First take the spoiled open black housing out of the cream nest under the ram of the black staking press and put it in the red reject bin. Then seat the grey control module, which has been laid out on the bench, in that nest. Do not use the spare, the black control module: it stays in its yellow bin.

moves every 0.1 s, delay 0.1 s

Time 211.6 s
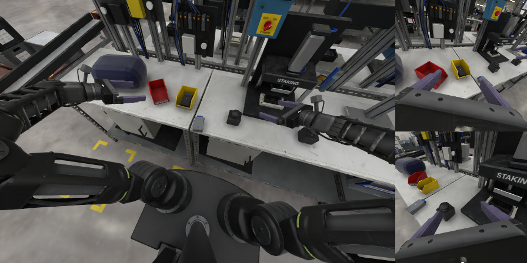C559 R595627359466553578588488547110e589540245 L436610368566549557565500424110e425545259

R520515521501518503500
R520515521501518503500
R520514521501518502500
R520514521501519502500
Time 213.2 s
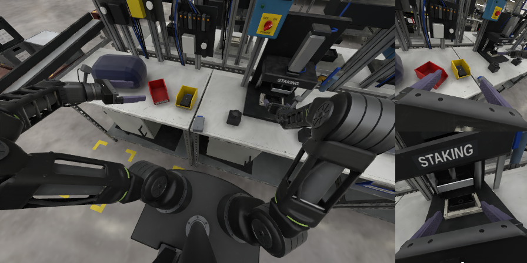C559 R620648385526550583595500470110e574549282 L436610368566549557565500424110e425545259

R500500499
hold
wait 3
R501498498
hold
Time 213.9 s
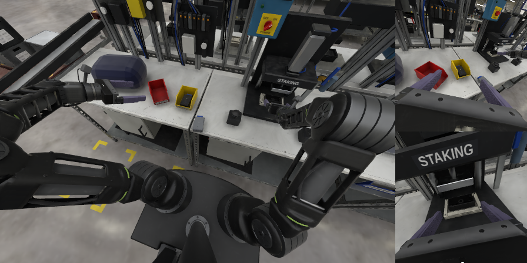C559 R620647385526550583595500470110e574549282 L436610368566549556565500424110e425545259

hold
R501500500
R503505508
R505510516
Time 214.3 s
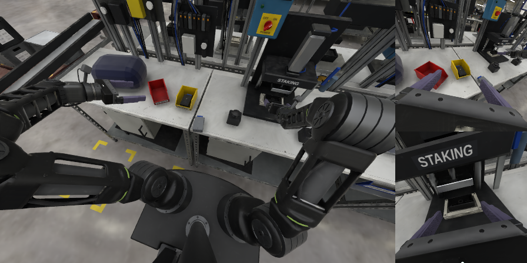C559 R621648387526550583595500470110e574550284 L436610368566549557565500424110e425545259

R507511519
R506510518
R505509514
R505508511
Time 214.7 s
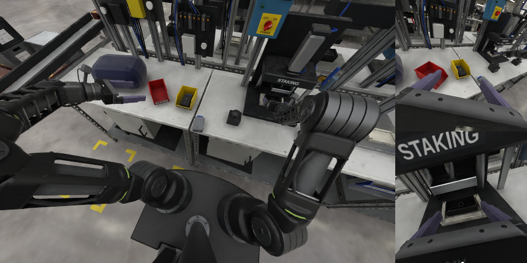C559 R623653395526550583595500470110e575556291 L436610368566549557565500424110e425545259

R504507509
R502506508
R502503504
hold
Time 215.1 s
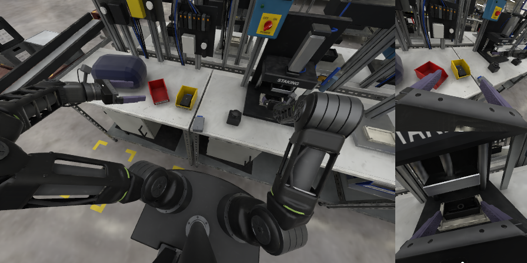C559 R624656398526550583595500470110e575560295 L436610368566549557565500424110e425545259

hold
R500499499500500500494
R500499499
hold
R500499499500500500494
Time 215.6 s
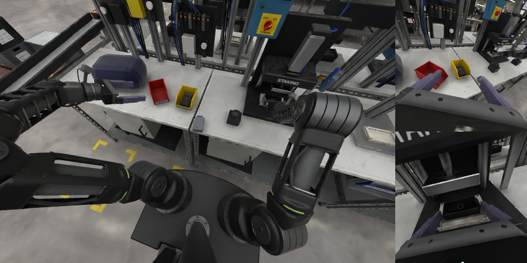C559 R624656399526550583595500470104e575560295 L436610368566549556565500424110e425545259

R501499499500500500494
R501499499500500500494
hold
hold
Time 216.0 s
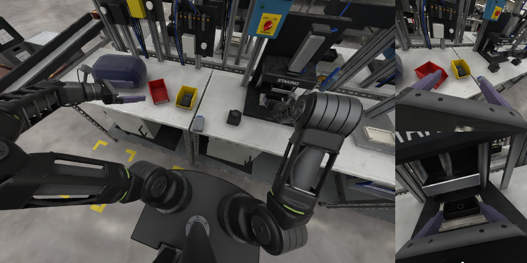C559 R625656399526550583595500470099e575560295 L436610368566549556565500424110e425545259

R500499499500500500494
hold
hold
R499485494
R496472487
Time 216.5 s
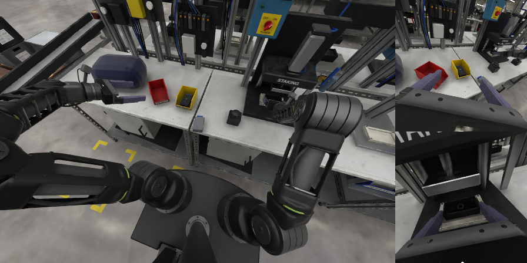C559 R624656398526550582595500470099e575558293 L436610368566549556565500424110e425545259

R491472472500499500500
R484478461500498500500 L503499499500500500494
R471481465501494500500 L515499505499499502500
R459485476500489501500 L528499511497497503500
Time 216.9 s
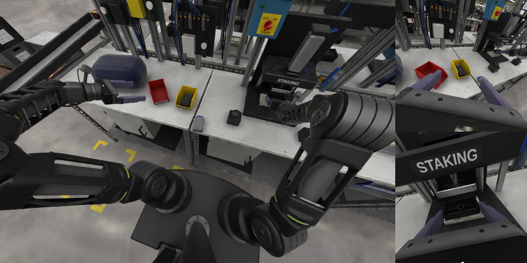C559 R619644386524550583596499473099e574546278 L437610369566550556565500424109e426545259

R452489488500485501500 L540499514496497504494
R448492498500482500500 L546498516495497505500
R446493503500481500500 L547497518495496505494
R446494503500481500500 L547498518495496505500
